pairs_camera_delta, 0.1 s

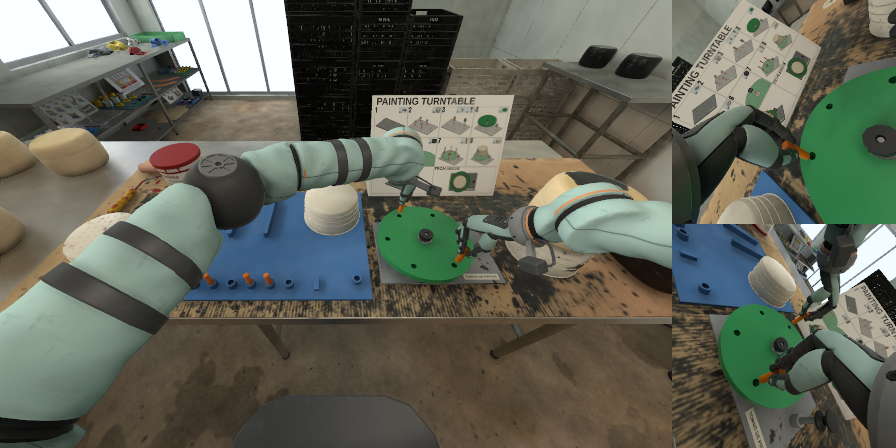R 271 54 469, 0 67 74, -50 -64 58, 3, tips 13 29 105, 20 42 105, 5 47 105. L 174 -63 578, 1 66 75, -50 65 -57, 3, tips 13 -31 104, 20 -48 105, 5 -45 106. Base. Head 0 40. Camera 1361, 0 -67 -74

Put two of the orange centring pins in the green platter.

R: position x=+0 y=+3 z=+4 rotation rx=-0.6 ry=+0.0 rz=+0.0 grip=-3 thumb thumb_x=+2 thumb_y=+11 thumb_z=-4 index index_x=-1 index_y=-2 index_z=-1 middle middle_x=+0 middle_y=-4 middle_z=-2 | L: position x=+1 y=+2 z=+3 rotation rx=+1.4 ry=+0.7 rz=-0.6 grip=-3 thumb thumb_x=+0 thumb_y=-12 thumb_z=-5 index index_x=-2 index_y=+7 index_z=-3 middle middle_x=+0 middle_y=+6 middle_z=-3 | base forward=+0 left=+0 turn_left=+0.0 | head pan=-0.1 tilt=+0.0
